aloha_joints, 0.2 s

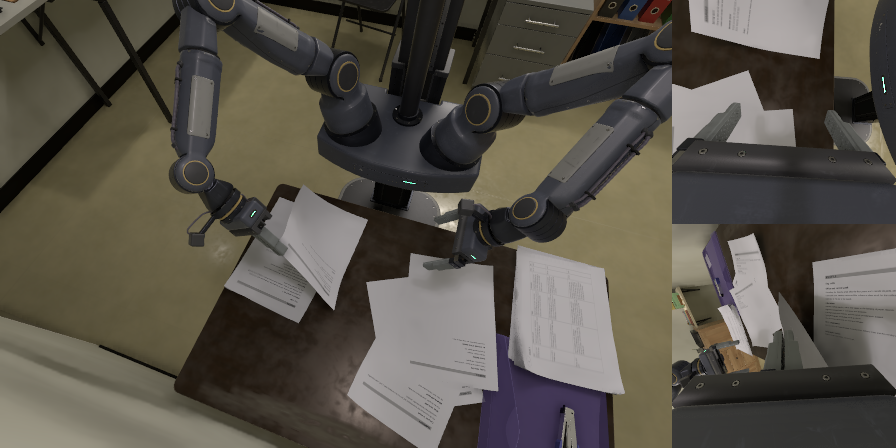R joints 26 35 23 89 14 55 -8, 529 -159 184, 11 70 -71, -11 -70 -71, 2. L joints 43 26 41 117 -1 45 -96, 387 152 140, -1 -59 -81, -100 1 0, 110. Torso joints 480. Base. Camera 778 60 834, -46 -17 -87, -32 95 -1
[0.751, 0.455, 0.707, 2.036, -0.010, 0.782, -1.668, 1.00, 0.453, 0.612, 0.405, 1.554, 0.253, 0.965, -0.133, 0.01, 0.480, 0.000, 0.000, 0.000]

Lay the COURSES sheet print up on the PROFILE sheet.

[0.750, 0.456, 0.706, 2.036, -0.011, 0.782, -1.667, 1.00, 0.534, 0.652, 0.391, 1.437, 0.224, 1.124, -0.237, 0.00, 0.480, 0.000, 0.000, 0.000]
